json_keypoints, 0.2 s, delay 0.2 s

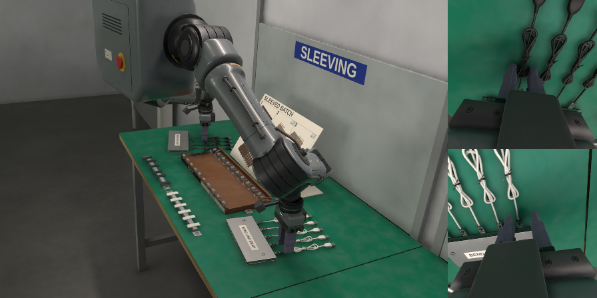R 260 -356 39, 0 0 -100, -30 -95 0, 30. L 503 493 14, 0 0 -100, -48 -88 0, 22. Base. Camera -497 -1113 809, 52 75 -41, 83 -55 4
{"right": {"points": [259.7, -356.2, 159.0, 267.0, -332.4, 39.0, 252.0, -380.5, 39.1]}, "left": {"points": [502.7, 492.9, 134.1, 492.5, 474.9, 14.1, 512.6, 511.3, 14.1]}, "base": [0.0, 0.0, 0.000]}

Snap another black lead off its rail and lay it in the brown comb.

{"right": {"points": [259.9, -356.3, 159.1, 267.3, -332.4, 39.1, 252.2, -380.5, 39.2]}, "left": {"points": [502.7, 493.0, 141.6, 498.4, 484.2, 21.6, 508.1, 501.9, 21.6]}, "base": [0.1, -0.1, 0.000]}
